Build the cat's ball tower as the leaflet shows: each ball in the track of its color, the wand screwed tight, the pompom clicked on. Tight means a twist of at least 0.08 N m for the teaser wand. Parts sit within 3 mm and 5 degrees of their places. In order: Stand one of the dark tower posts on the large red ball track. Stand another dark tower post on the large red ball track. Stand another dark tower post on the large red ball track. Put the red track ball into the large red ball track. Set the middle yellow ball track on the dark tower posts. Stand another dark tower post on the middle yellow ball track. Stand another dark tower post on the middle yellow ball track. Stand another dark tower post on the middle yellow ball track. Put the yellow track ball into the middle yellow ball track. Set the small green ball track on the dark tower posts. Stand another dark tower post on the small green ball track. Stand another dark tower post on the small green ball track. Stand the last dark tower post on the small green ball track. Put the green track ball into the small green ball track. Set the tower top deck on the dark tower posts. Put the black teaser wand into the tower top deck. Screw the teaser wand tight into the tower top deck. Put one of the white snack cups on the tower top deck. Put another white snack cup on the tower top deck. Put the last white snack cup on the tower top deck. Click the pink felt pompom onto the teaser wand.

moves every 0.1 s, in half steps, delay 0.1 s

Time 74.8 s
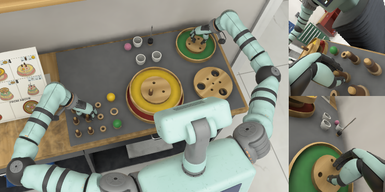C563 R581792468503600499406503533024t512521605i517557605m503558605e635751398 L461793372500600500400500504011t513473604i520449605m506448605e420746305

L515460505
L530458514
L550460525
L567460532e518490558
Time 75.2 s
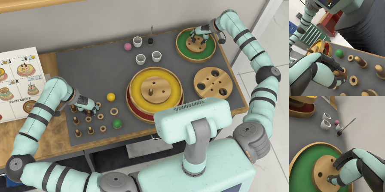C563 R581792468503600500406503533024t512521605i517557605m503558605e635751398 L464785374500600500400500504011t513473604i520449605m506448605e421743308

L576458537
L582458541
L583462542
L583466542
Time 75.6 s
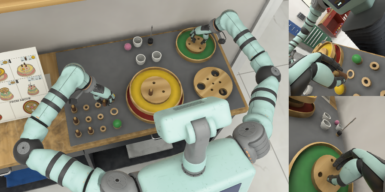C563 R581792468503600499406503533024t512521605i517557605m503558605e635752398 L480777383499600500400499504011t513473604i520449605m506448605e426741321

L584472544500498500500
L587478544
L587482544502500499500
L587488544
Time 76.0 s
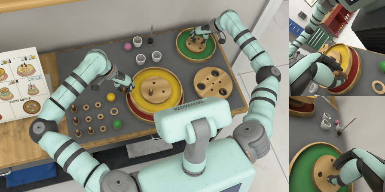C563 R581792468503600499406503533024t512521605i517557605m503558605e635752398 L500771393499600499400499503011t513473604i520449605m506448605e436739337

L587494544
L582500541
L572502536
L555508527
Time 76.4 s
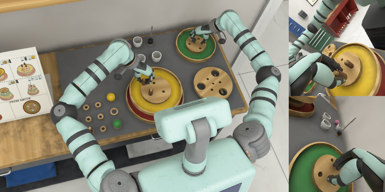C563 R581792468503600499406503533024t512521605i517557605m503558605e636752398 L519770403499600498400499504011t513473604i520449605m506448605e451738351

L534516516
L516516507e519508510
L504506502
hold
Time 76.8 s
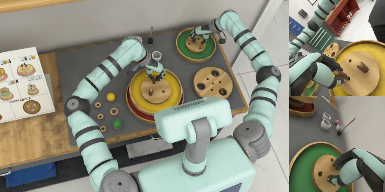C563 R581792468503600499406503533024t512521605i517557605m503558605e636752398 L528773408499600499400499504011t513473604i520449605m506448605e459739355

hold
hold
hold
L497498497
hold
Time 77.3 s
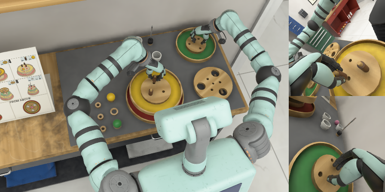C563 R581792468503600499406503533024t512521605i517557605m503558605e635752398 L528773408500600499400500503011t513473604i520449605m506448605e459739355

hold
hold
L499502496499500498500
L499508496500500497500
L500510497
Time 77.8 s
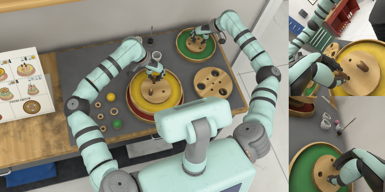C563 R581792468502600499406503533024t512521605i517557605m503558605e635752398 L528774408500600499400500503011t513473604i520449605m506448605e459740355

L500510497
L499512496
L497512497
hold
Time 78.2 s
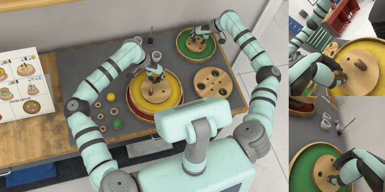C563 R581792468503600499406503533024t512521605i517557605m503558605e635752398 L528777407501600499400501504011t513473604i520449605m506448605e459742355

hold
hold
Lt501495499i499503500m500502500
L500494497t500499500i500501500m500501500
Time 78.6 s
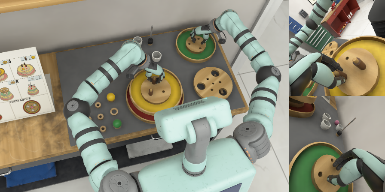C563 R581792468503600499406503533024t512521605i517557605m503558605e635752398 L528778408501600499400501503011t513473604i520449605m506448605e459743355

Lt500501500i500499500m500499500
L499492496t500502500i500498500m500498500
L497478497t500502500i500497500m500497500
L497464497t500503500i500497500m500497500
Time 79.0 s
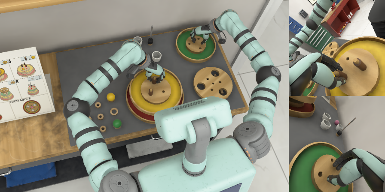C563 R581792468503600499406503533024t512521605i517557605m503558605e635752398 L528777407501600499400501503015t513475605i521447606m506446605e459742355

L489454493t500506500i500494500m500495500
L475450489500498500500
L450460482m500497500
L426470474500498500500m500498500
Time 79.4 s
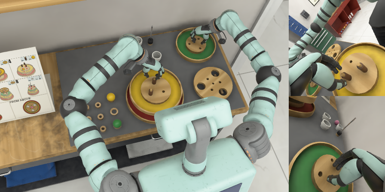C563 R581792468502600499406502533024t512521605i517557605m503558605e635752398 L524767406501600500400501502026t512480605i521442606m506442605e457737354

L412480470500496500500
L405490468
L402494468498496501500e443496449
L402498468e448496447
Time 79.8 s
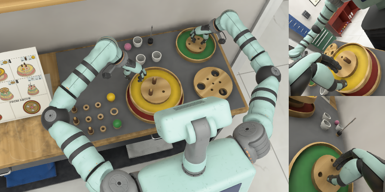C563 R581792468503600499406503533024t512521605i517557605m503558605e635752398 L504764400501600500400501500028t512481605i521441606m506440605e444736345

L403502467498498501500e454502449
L403508467500496500500e458506447
L403514469500496500500e462506446
L405522468498496501500
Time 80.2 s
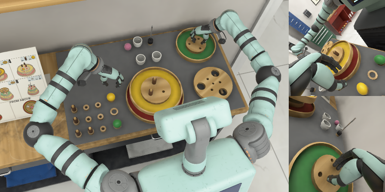C563 R581792468502600499406503533024t512521605i517557605m503558605e636752398 L483765394501600501400501497028t512481605i521441606m506440605e432736332

L408528468
L412534470498496501500
L413540472
L416542472498496501500
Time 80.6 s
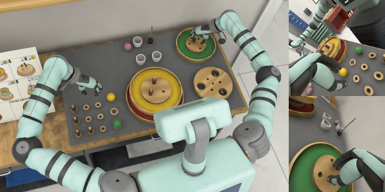C563 R581792468503600499406503533024t512521605i517557605m503558605e636752398 L463773387501600500400501494028t512481605i521441606m506440605e425738319

L426540474
L439538478501498502500
L459536485501498502500
L475532489
